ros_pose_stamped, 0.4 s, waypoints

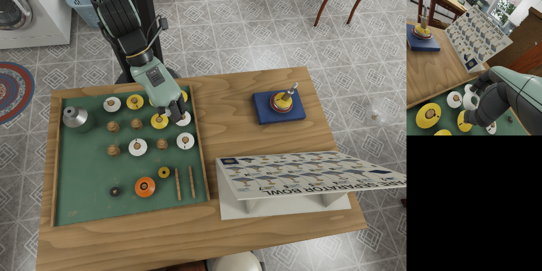R 503 153 119, 0 -1 -100, 87 49 0, 49, tips 20 22 148, 31 90 149, 8 90 150, -13 51 67. Base. Camera 821 173 707, -34 11 -94, 15 99 6
pose: {position: {x: 0.5029, y: 0.1529, z: 0.1194}, orientation: {x: 0.504, y: 0.864, z: -0.004, w: 0.004}}
gripper: {position: 0.0488}
thumb: {thumb_x: 0.0196, thumb_y: 0.0222, thumb_z: 0.1483}
index: {index_x: 0.0307, index_y: 0.0898, index_z: 0.1494}
middle: {middle_x: 0.0078, middle_y: 0.0905, middle_z: 0.1496}
ring: {ring_x: -0.0133, ring_y: 0.0513, ring_z: 0.0671}
base: {forward: 0.0000, left: 0.0000, turn_left: 0.000}

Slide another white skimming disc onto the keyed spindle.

pose: {position: {x: 0.5001, y: 0.2987, z: 0.1536}, orientation: {x: 0.431, y: 0.902, z: -0.002, w: -0.001}}
gripper: {position: 0.0343}
thumb: {thumb_x: 0.0205, thumb_y: 0.0361, thumb_z: 0.1461}
index: {index_x: 0.0299, index_y: 0.0829, index_z: 0.1483}
middle: {middle_x: 0.0077, middle_y: 0.0837, middle_z: 0.1479}
ring: {ring_x: -0.0133, ring_y: 0.0514, ring_z: 0.0670}
